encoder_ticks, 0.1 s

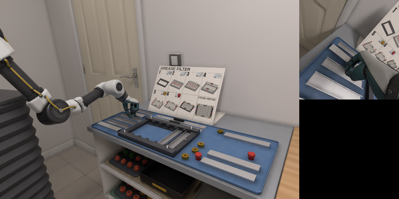R joints 17 17 82 8 -63 13, 535 -372 871, 0 0 -100, 97 -25 0, 0, tips 15 41 124, 24 53 125, 6 53 125, -10 40 64, -21 39 58. Torso joints 441. Base. Camera -330 -943 1284, 85 43 -30, 43 -90 -7
2236,2238,2986,2138,1333,2200,0,15,41,124,24,53,125,6,53,125,-10,40,64,-21,39,58,441,0,0,2048

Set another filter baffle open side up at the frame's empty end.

2237,2240,3000,2140,1319,2202,0,17,53,120,22,48,123,6,48,122,-10,40,61,-20,39,55,441,0,0,2048
